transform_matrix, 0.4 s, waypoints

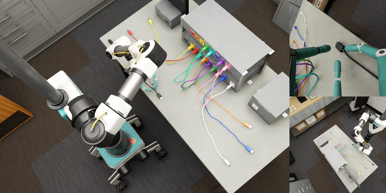R 378 -31 49, 1 -81 -59, -1 59 -81, 36, tips 0 -24 200, 21 12 199, -21 12 200. Base. Camera 144 -611 1428, 11 38 -92, 79 -60 -15
matrix: -1.000 -0.009 0.005 0.378 -0.009 0.587 -0.810 -0.031 0.004 -0.810 -0.587 0.049; gripper: 0.036; thumb: 0.000 -0.024 0.200; index: 0.021 0.012 0.199; middle: -0.021 0.012 0.200
base: 0.000 0.000 0.000

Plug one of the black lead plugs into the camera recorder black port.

matrix: -1.000 -0.008 0.017 0.379 -0.018 0.588 -0.809 -0.070 -0.004 -0.809 -0.588 0.016; gripper: 0.029; thumb: 0.000 -0.020 0.199; index: 0.018 0.010 0.198; middle: -0.017 0.010 0.199
